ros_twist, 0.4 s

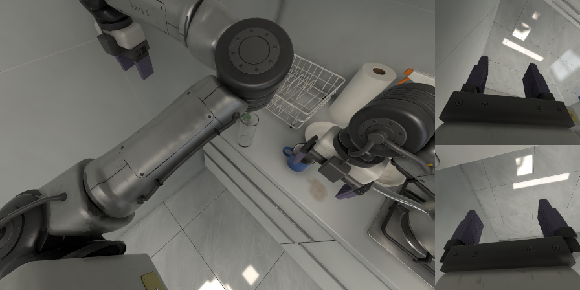R 465 5 268, 0 0 -100, 0 -100 0, 94. L 318 501 335, 1 1 -100, 28 -96 0, 60. Camera 206 51 603, 35 39 -85, 75 -67 0

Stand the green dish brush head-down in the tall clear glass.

right_twist: {linear: {x: -0.018, y: -0.069, z: 0.000}, angular: {x: 0.00, y: 0.00, z: 0.00}}
right_gripper: {position: 0.094}
left_twist: {linear: {x: 0.218, y: -0.004, z: -0.074}, angular: {x: 0.00, y: -0.03, z: 0.41}}
left_gripper: {position: 0.060}
